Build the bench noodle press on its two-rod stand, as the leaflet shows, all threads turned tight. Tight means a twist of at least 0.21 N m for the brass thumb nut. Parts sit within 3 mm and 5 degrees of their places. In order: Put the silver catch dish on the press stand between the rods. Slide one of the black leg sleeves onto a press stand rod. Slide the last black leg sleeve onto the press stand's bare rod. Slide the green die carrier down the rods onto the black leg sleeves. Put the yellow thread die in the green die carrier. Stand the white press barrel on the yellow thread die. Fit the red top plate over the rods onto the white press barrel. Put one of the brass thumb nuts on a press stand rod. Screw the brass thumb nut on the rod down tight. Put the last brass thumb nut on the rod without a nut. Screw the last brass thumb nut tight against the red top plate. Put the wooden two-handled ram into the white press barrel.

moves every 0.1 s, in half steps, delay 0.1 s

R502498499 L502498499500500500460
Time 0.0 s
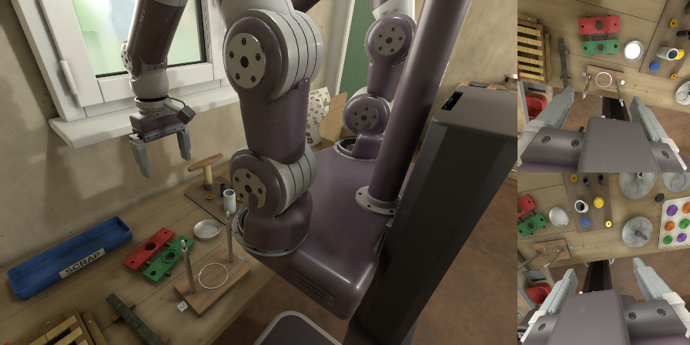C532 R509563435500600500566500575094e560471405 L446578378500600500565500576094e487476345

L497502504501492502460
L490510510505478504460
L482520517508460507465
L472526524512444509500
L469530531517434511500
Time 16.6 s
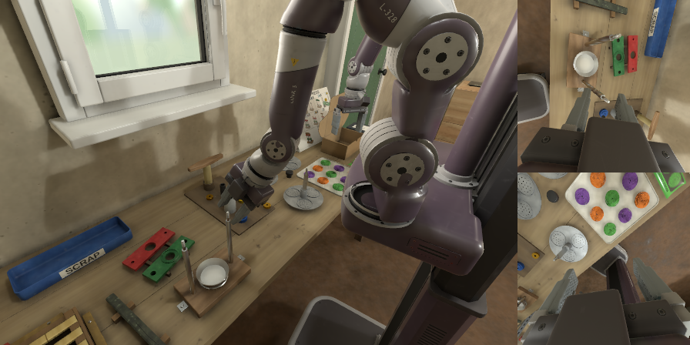C532 R587599477499600499598501521094e600480450 L482599370453586517447456572043e530484355

R516514513501510497500 L495526609486564514500
L495538609488560513500
L498542606490556513500
L500542605492552514500
L502542604492550514500
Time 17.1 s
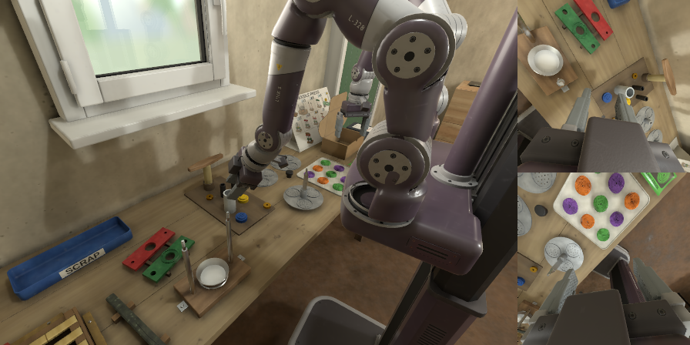C532 R590601480500600500599500515094e600481453 L481607396455584530494463593043e523491368

L501544607491550516500
L501542607491548516500
L500542605493544516500
L500542605494542517500
L499542603494542517500
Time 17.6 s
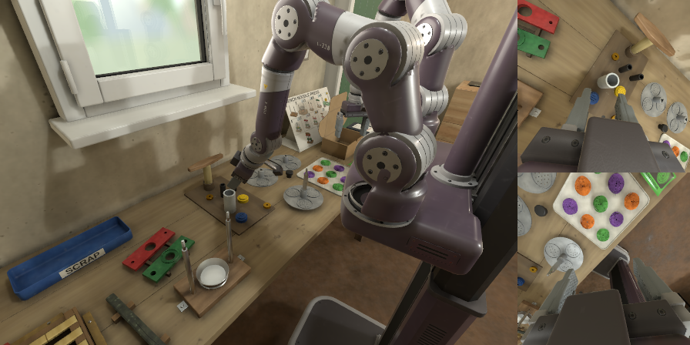C532 R590601480500600500599500515094e600481453 L481618424459581542538474589043e519505385

L499542603494540517500
L500542601494538517500
L501542603495538519500
L501544601495538519500
L500552584495534519500
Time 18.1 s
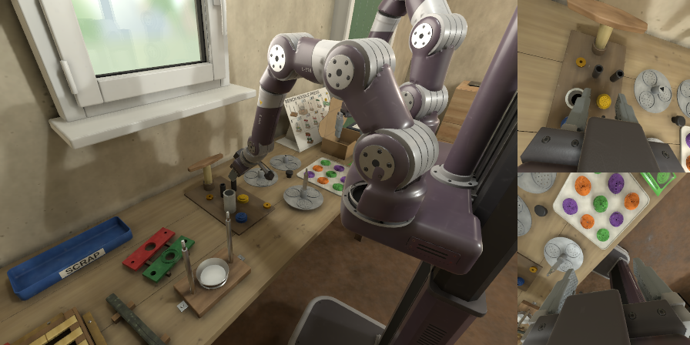C532 R590601480500600500599500515094e600481453 L480632455463578551573490568043e518526402

L500558560496528519500
L496554538498518511500
L493542522500508506500
L495522510
L499506503
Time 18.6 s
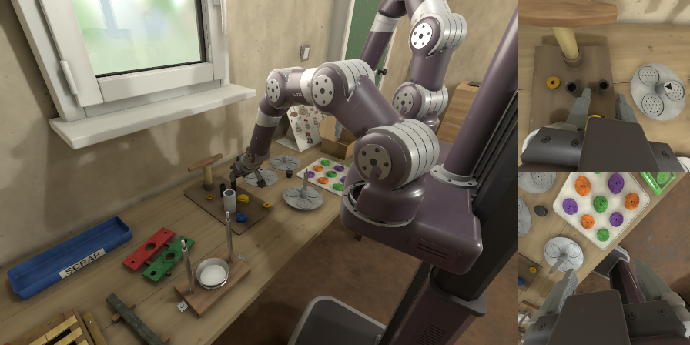C532 R590602480500600500599500515094e600481452 L479644468464576555584500555043e518539407

hold
hold
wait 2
R500496496 L499498496
hold
hold
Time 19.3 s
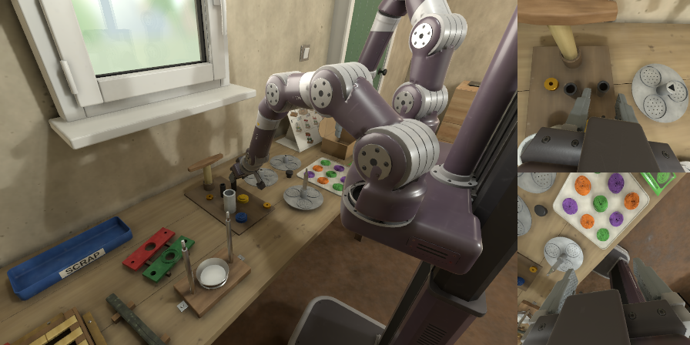C532 R590601480500600500599500515094e600481452 L478645468464575555584500555043e517541408

hold
L495512504
L491524510
L487530516
L486532520
